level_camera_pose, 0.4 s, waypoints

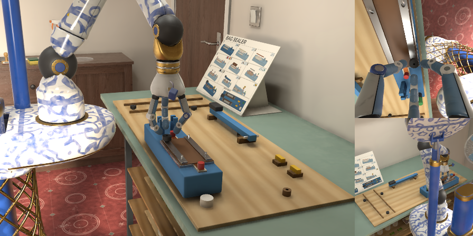R -20 349 950, 0 100 0, -94 0 35, 34, tips 0 -25 147, 22 12 146, -21 13 146. Base. Camera 470, 1 32 95, 100 -2 0
R495587488500600500406500535034t500500500i500500500m500500500 B500500500

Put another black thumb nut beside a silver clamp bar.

R497577508499600500401499487035
